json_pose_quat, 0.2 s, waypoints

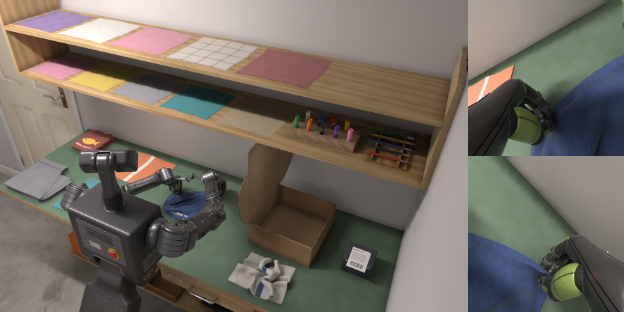R 671 -7 14, 1 0 -100, 98 21 1, 3, tips 16 41 122, 21 59 124, 4 59 125, -13 56 122, -27 58 109. L 592 167 16, 2 -2 -100, -93 -37 -1, 2, tips 15 -40 122, 20 -56 124, 4 -59 125, -12 -55 121, -28 -57 109. Base. Camera -681 -832 1384, 72 38 -58, 47 -88 0
{"right": {"position": [0.671, -0.007, 0.014], "rotation": [0.003, 0.628, 0.778, 0.001], "gripper": 0.003, "thumb": [0.016, 0.041, 0.122], "index": [0.021, 0.059, 0.124], "middle": [0.004, 0.059, 0.125], "ring": [-0.013, 0.056, 0.122], "little": [-0.027, 0.058, 0.109]}, "left": {"position": [0.592, 0.167, 0.016], "rotation": [0.001, 0.829, -0.560, 0.013], "gripper": 0.002, "thumb": [0.015, -0.040, 0.122], "index": [0.020, -0.056, 0.124], "middle": [0.004, -0.059, 0.125], "ring": [-0.012, -0.055, 0.121], "little": [-0.028, -0.057, 0.109]}, "base": [0.000, 0.000, 0.000]}

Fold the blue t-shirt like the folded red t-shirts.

{"right": {"position": [0.671, -0.008, 0.011], "rotation": [0.000, 0.629, 0.778, -0.005], "gripper": 0.006, "thumb": [0.015, 0.038, 0.123], "index": [0.021, 0.059, 0.125], "little": [-0.027, 0.057, 0.109]}, "left": {"position": [0.592, 0.167, 0.019], "rotation": [0.004, 0.829, -0.560, 0.011], "gripper": 0.009, "thumb": [0.015, -0.035, 0.124], "index": [0.021, -0.059, 0.125], "middle": [0.004, -0.061, 0.125], "ring": [-0.013, -0.057, 0.121], "little": [-0.028, -0.059, 0.109]}, "base": [-0.001, 0.000, 0.000]}
